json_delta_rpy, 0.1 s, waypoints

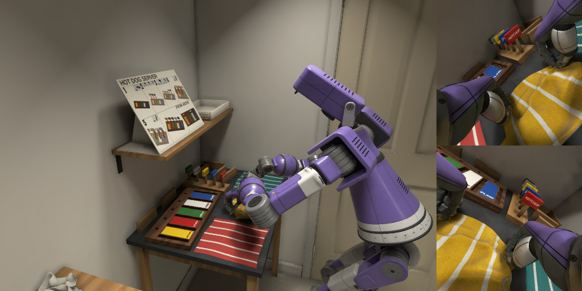R 552 -15 14, -3 0 -100, 100 6 -3, 0, tips 17 47 121, 20 60 124, 2 49 124, -13 53 122. L 529 144 14, 1 0 -100, -100 3 -1, 0, tips 15 -52 118, 17 -57 125, 3 -55 123, -13 -52 122. Base. Camera -155 1137 792, 58 -74 -34, -79 -61 -2

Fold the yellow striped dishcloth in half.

{"right": {"position": {"x": -0.3, "y": -0.5, "z": -2.6}, "rotation": {"roll": -0.1, "pitch": 0.2, "yaw": -0.1}, "grip": 0.01, "thumb": {"thumb_x": 3.9, "thumb_y": 29.5, "thumb_z": -18.3}, "index": {"index_x": -0.4, "index_y": -15.9, "index_z": -6.6}, "middle": {"middle_x": 2.5, "middle_y": -9.8, "middle_z": -5.6}, "ring": {"ring_x": 0.0, "ring_y": 0.3, "ring_z": 0.0}}, "left": {"position": {"x": 0.3, "y": 0.7, "z": -4.9}, "rotation": {"roll": 0.2, "pitch": 0.1, "yaw": 0.1}, "thumb": {"thumb_x": 5.0, "thumb_y": -21.1, "thumb_z": -12.0}, "index": {"index_x": 3.0, "index_y": 20.6, "index_z": -9.4}, "middle": {"middle_x": 1.4, "middle_y": 8.2, "middle_z": -4.0}, "ring": {"ring_x": 0.0, "ring_y": 0.4, "ring_z": 0.0}}, "base": {"forward": 0.0, "left": -0.4, "turn_left": 0.0}}
